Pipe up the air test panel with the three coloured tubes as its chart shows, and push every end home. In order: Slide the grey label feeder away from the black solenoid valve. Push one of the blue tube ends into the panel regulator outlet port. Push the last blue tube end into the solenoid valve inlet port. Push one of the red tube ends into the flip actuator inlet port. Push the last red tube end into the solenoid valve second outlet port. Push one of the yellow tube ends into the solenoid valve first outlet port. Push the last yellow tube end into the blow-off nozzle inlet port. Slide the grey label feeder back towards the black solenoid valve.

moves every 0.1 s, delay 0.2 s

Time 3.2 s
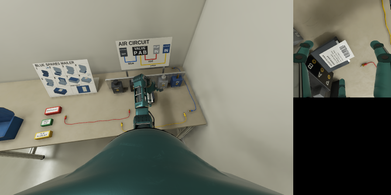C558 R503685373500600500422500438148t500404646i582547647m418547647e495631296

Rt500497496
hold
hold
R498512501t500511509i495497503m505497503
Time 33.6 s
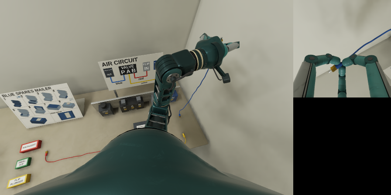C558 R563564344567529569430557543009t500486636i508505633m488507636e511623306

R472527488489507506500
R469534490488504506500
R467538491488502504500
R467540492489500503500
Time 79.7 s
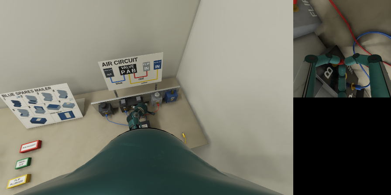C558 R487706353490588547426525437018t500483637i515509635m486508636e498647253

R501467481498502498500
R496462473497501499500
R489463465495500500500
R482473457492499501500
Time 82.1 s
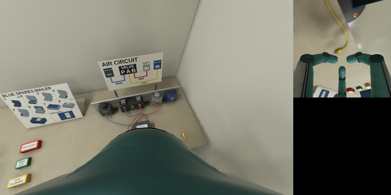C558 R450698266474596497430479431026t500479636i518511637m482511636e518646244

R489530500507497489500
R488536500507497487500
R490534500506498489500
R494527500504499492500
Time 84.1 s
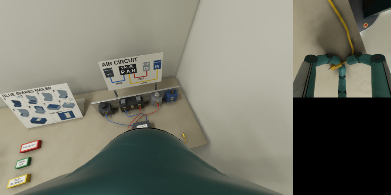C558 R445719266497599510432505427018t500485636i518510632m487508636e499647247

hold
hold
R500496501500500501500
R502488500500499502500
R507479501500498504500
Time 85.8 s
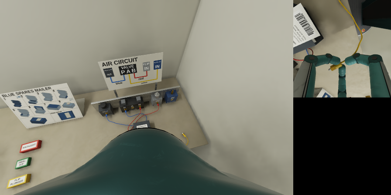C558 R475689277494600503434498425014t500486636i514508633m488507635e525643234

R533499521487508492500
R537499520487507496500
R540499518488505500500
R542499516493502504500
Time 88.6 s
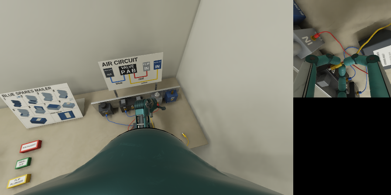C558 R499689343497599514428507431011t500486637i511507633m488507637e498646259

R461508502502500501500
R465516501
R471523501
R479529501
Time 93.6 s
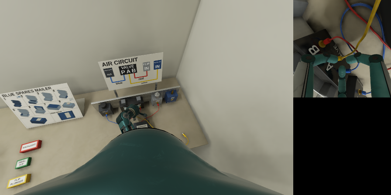C558 R473700346490591540426520436026t500479637i518511637m482510636e497647252

R535471479491516503500
R544481478489521504500
R549490477487525505500
R551496476487528505500
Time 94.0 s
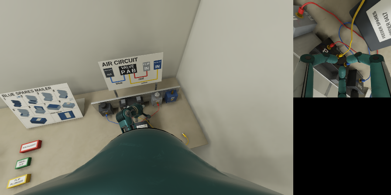C558 R485686337494594532414511450026t500479636i519511637m481511636e499647250

R553500477488530505500
R552503478489531504500
R550508478491529502500
R546513479492525500500
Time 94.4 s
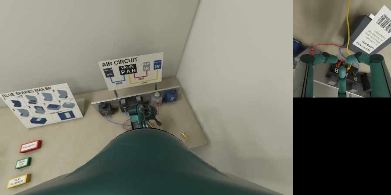C558 R507685326496598517401498488026t500479636i519511637m481511636e500647253

R536517484493518500500
R524517490495512500500
R512511495497506499500
hold
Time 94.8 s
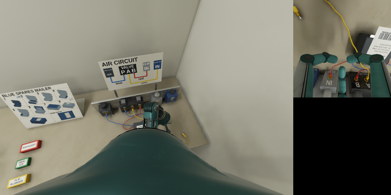C558 R525690319497600507402496521026t500478636i519511637m481511636e501647254

hold
hold
B500500499
B502500492
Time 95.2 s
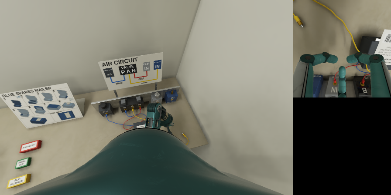C558 R526692318499600506403497524026t500478636i519511637m481511636e501647254

B505500478
R501500500 B508500462
R501501501500501500500 B510499448
R501501501 B513499438
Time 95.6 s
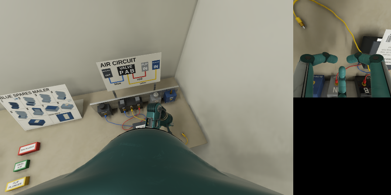C558 R527692318499600506403497524026t500478636i519511637m481511636e502647255

R501500500 B514499432
B515499429
B514499430
B513499436
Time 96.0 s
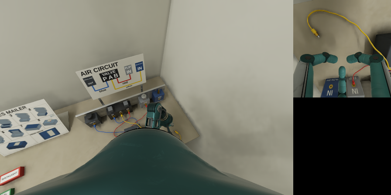C558 R527692317499600506403497525026t500478636i519511637m481511636e502647255

B511499445
B509499457
B506500471
B503500487
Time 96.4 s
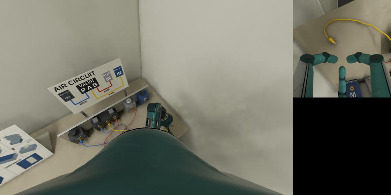C558 R527692317499600506403497525026t500478636i519511637m481511636e502647255

R499500500
hold
hold
hold
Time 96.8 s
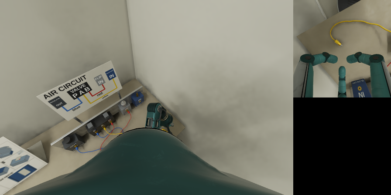C558 R527692318499600506403497525026t500478636i519511637m481511636e501647254

R500500500
hold
hold
R509505497498505500500
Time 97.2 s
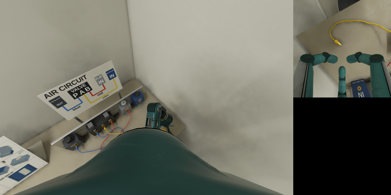C558 R527692318499600506403497525026t500478636i519511637m481511636e501647254

R519510494497511500500
R522511493496513500500
R520510494496512499500
R513506496498507499500
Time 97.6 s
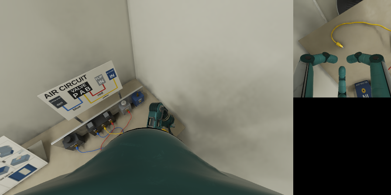C558 R532695316499600503406498535026t500478636i519511637m481511636e503647257

hold
hold
R499500500
hold
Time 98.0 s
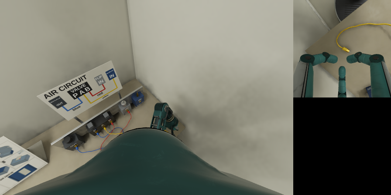C558 R536697314500600500410500543026t500478636i519511637m481511636e503647258

hold
R500511500500500502500
R499522499501500504500
R499532497502501504500
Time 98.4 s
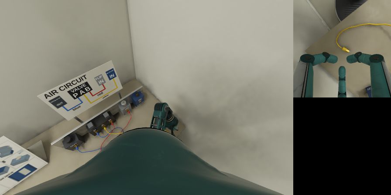C558 R536698314500600500409499542026t500478636i519511637m481511636e503647258

R498538497503501505500
R498535497502501504500
R499528499502500503500
R500519500
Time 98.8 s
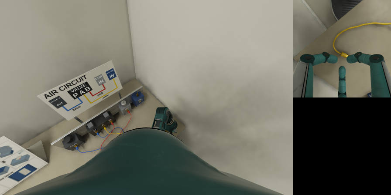C558 R535714313492600503410491544026t500478636i519511637m481511636e504647257

R500512500
R499508500t500499502
Rt500498504
Rt500497506
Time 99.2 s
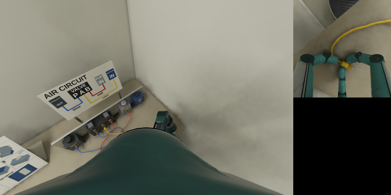C558 R536719314491600504410490543025t500481633i519511637m481511636e504647258

R497505501
Rt500495506i498499500m501499500
Rt500496504i496497500m504498500
hold
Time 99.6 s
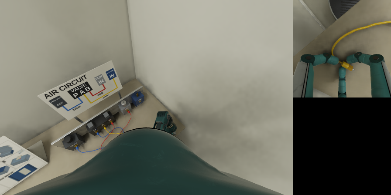C558 R536719314492600504410491543025t500481633i518511637m482511636e504647258

Ri496497500m504497500
Ri495497500m504497500
Rm504497500
Rt500497504i499500500m501500500
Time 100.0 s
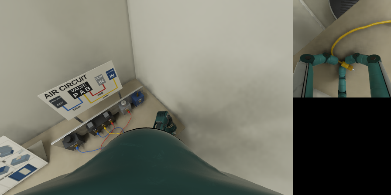C558 R536719314492600504410491543018t500480633i513508637m486508637e504647258

Rt500500503i497498498m504498498
Rt500502501i494497495m506496495
Rt500503501i493496495m508495495
Ri493496495
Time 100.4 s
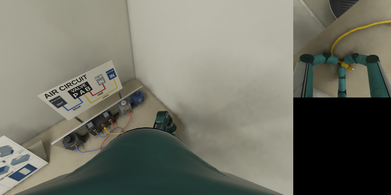C558 R536719314492600504410491543016t500480632i512507636m487508637e504647258

hold
hold
hold
hold
hold
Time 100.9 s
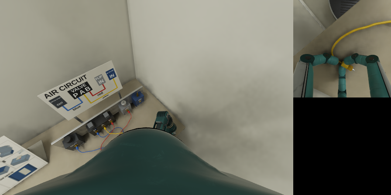C558 R536719314492600504410491543015t500481632i512507636m487507636e504647258

hold
Ri493496496
hold
hold
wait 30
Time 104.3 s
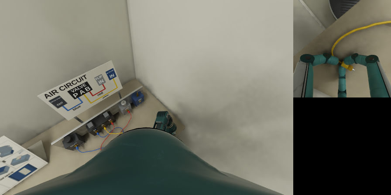C558 R536719314492600504410491543015t500481632i512507636m487507636e504647258

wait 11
R498497501500500501500
R499488502500501500500
R496479506t500503500i493496495m508495495
R491471511501502501500i492495495
R487467515502503502500t500503499
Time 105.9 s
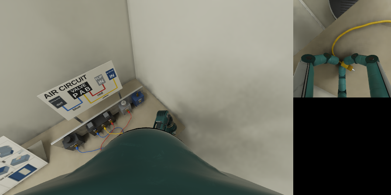C558 R535714314492600504411491544014t500482634i512507636m487507636e504647257

R484467519503504502500t500502500
R482471522504504502500t500502500m509495495
R481476524505505503500
R479484526506505504500i491495495
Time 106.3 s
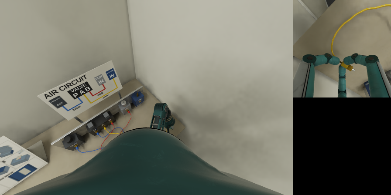C558 R528700322490599510414487549013t500484634i512507636m487507637e504646261

R476490528507504504500t500502499
R474496529506505505500m509495494
R473500532505506505500m510494494
R473502533504507506500
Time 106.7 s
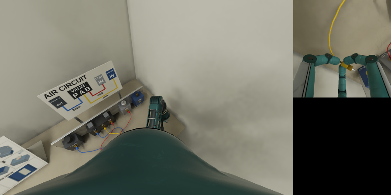C558 R518695334486597520419477553012t500485634i511507637m487507637e503645268

R473501534503507506500
R473501534502508506500
R473502533500509506500i490494494
R474506530498509504500t500501500
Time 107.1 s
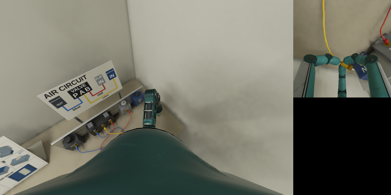C558 R505696349480595526427468561012t500485634i512507637m488507637e501641279

R477511526496508503500
R483520520496507502500t500501500
R488527514498506500500t500501500
R492529508
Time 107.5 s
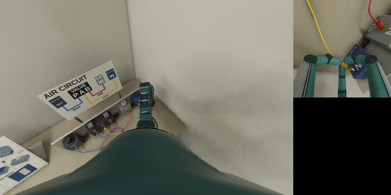C558 R495701361479595524437468571011t500486634i511507637m487507638e499633294

R495526505500501500500
R497517502
R499508501m511494493
R500503500t500501499
